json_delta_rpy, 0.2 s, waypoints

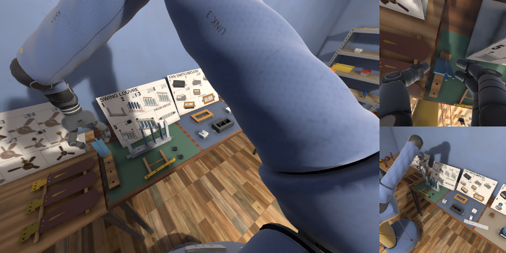R 644 333 126, 0 0 -100, 55 -83 0, 61, tips 0 -43 176, 15 41 178, -15 41 178. Base. Camera 138 -19 589, 73 -17 -66, -23 -97 0

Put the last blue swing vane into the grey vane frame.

{"arm": {"position": {"x": 0.4, "y": -0.2, "z": 0.0}, "grip": 0.37, "thumb": {"thumb_x": 0.0, "thumb_y": 4.0, "thumb_z": 0.0}, "index": {"index_x": 0.0, "index_y": -5.0, "index_z": 0.0}, "middle": {"middle_x": 0.0, "middle_y": -4.0, "middle_z": 0.0}}, "base": {"forward": 0.0, "left": -0.1, "turn_left": 0.0}}
